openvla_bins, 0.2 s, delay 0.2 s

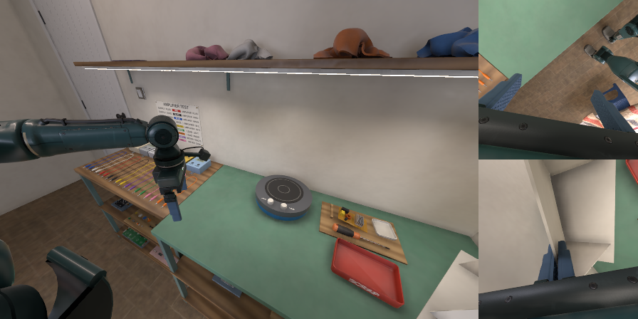R 624 179 306, 23 97 6, -43 4 90, 3. L -170 117 462, 0 86 51, 16 50 -85, 110. Base. Camera 638, 0 -86 -51

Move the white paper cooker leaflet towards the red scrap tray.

135 130 128 128 97 111 1 128 128 128 128 128 128 255 128 128 128
